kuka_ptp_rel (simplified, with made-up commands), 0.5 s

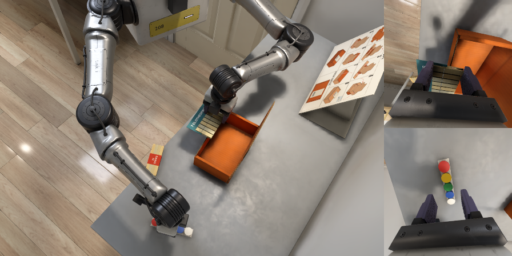R joints 84 31 -82 47 83 -90 -30, 698 -349 937, 0 0 -100, -71 71 0, 52. L joints 84 12 -81 100 84 -97 26, 463 -43 982, 2 -3 -100, 87 49 0, 59. Torso joints 286. Base. Camera 863 -436 1893, -38 28 -88, 50 86 6

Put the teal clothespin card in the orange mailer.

R: PTP_REL {A1 0.04, A2 -0.04, A3 -0.01, A4 -0.15, A5 -0.01, A6 -0.01, A7 -0.11}
L: PTP_REL {A1 0.04, A2 1.79, A3 0.33, A4 -7.77, A5 -0.71, A6 0.72, A7 -9.57}
L: GRIP(49.5)
SET_base({forward 0.3, left 0.1, turn_left 0.00})
